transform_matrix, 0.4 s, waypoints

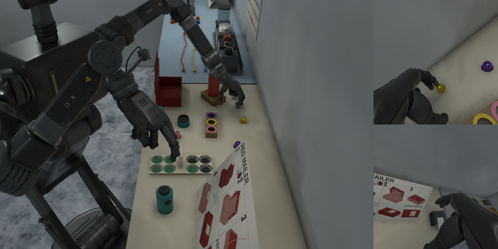R 496 -122 1257, 0 0 -100, 100 0 0, 96, tips 15 -12 123, 24 105 124, 6 106 125, -10 40 66, -22 39 59. L 337 604 904, 3 -13 -99, -91 -41 2, 60, tips 15 -9 124, 24 -84 126, 6 -84 125, -10 -40 66, -22 -39 60. Base. Camera 890 -576 1778, -44 66 -61, 83 56 0
right matrix: 0.001 1.000 -0.003 0.496 1.000 -0.001 -0.001 -0.122 -0.001 -0.003 -1.000 1.257; gripper: 0.096; thumb: 0.015 -0.012 0.123; index: 0.024 0.105 0.124; middle: 0.006 0.106 0.125; ring: -0.010 0.040 0.066; little: -0.022 0.039 0.059
left matrix: 0.413 -0.910 0.034 0.337 -0.901 -0.414 -0.129 0.604 0.131 0.022 -0.991 0.904; gripper: 0.060; thumb: 0.015 -0.009 0.124; index: 0.024 -0.084 0.126; middle: 0.006 -0.084 0.125; ring: -0.010 -0.040 0.066; little: -0.022 -0.039 0.060
base: 0.000 0.000 0.000

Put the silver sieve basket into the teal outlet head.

right matrix: 0.001 1.000 -0.004 0.496 1.000 -0.001 0.000 -0.122 0.000 -0.004 -1.000 1.257; index: 0.023 0.106 0.124
left matrix: 0.768 -0.639 0.026 0.332 -0.638 -0.769 -0.053 0.679 0.054 0.024 -0.998 0.887; ring: -0.010 -0.041 0.065; little: -0.021 -0.039 0.060
